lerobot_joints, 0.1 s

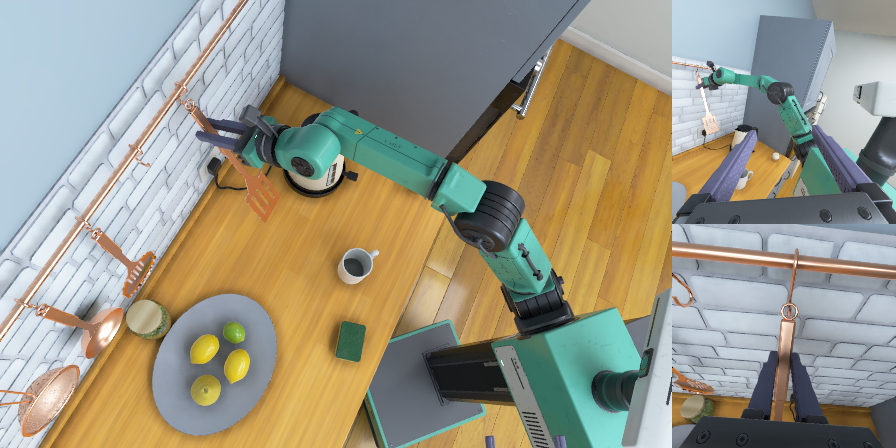R joints 150 26 138 59 11 22 -10, 574 -645 1421, 61 -61 -50, -71 -71 0, 18. L joints 66 32 -24 105 -46 73 -9, 286 -9 1541, -32 -95 -7, -90 27 35, 80. Torso joints 945. Camera 612 -203 2244, -23 -24 -94, -94 32 15
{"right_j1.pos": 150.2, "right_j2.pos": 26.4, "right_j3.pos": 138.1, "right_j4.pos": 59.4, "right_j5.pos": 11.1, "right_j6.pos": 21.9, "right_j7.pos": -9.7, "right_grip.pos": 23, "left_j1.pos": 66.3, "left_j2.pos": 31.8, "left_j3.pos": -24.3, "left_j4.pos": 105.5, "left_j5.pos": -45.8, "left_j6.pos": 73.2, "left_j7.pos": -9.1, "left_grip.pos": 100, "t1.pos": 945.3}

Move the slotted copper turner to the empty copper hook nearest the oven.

{"right_j1.pos": 150.4, "right_j2.pos": 27.8, "right_j3.pos": 140.0, "right_j4.pos": 63.5, "right_j5.pos": 11.3, "right_j6.pos": 12.6, "right_j7.pos": -11.6, "right_grip.pos": 0, "left_j1.pos": 66.4, "left_j2.pos": 31.7, "left_j3.pos": -24.3, "left_j4.pos": 105.5, "left_j5.pos": -45.8, "left_j6.pos": 73.2, "left_j7.pos": -9.1, "left_grip.pos": 100, "t1.pos": 945.3}
